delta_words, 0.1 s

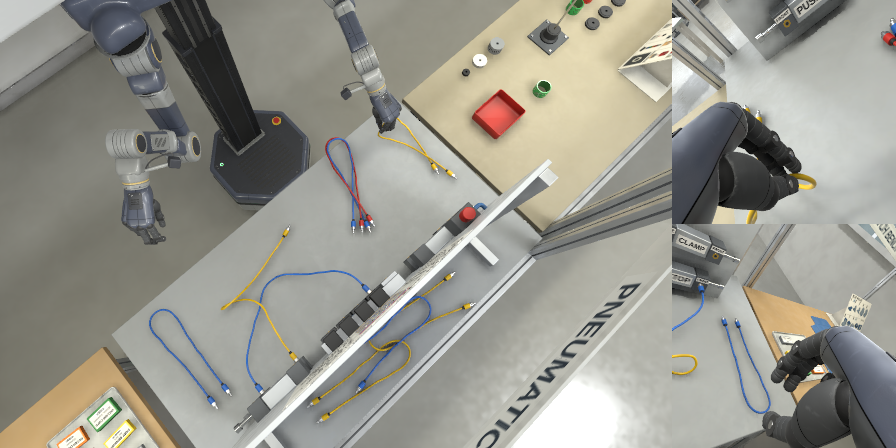R -455 1022 233, 3 96 -28, 3 -28 -96, 27, tips 15 26 125, 24 68 126, 6 68 125, -10 40 66, -22 39 60. L 153 1222 627, 1 99 -10, -67 8 74, 0, tips 12 -39 125, 22 -53 126, 6 -48 124, -11 -43 56, -22 -42 51. Base. Camera 2173, 0 97 24, 100 0 0

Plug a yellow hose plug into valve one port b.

R right 0 tipaway 0 L left 17 down 36 away 19 tipaway 2t506471487i497516493m499511494r500500500l501501500 B500500500
